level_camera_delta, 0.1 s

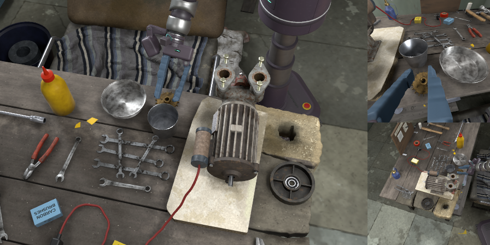R -131 1164 802, -29 58 -76, -95 -11 28, 45. Camera 1656, -4 86 51, 100 4 0

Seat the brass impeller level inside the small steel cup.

R501501500500500500486
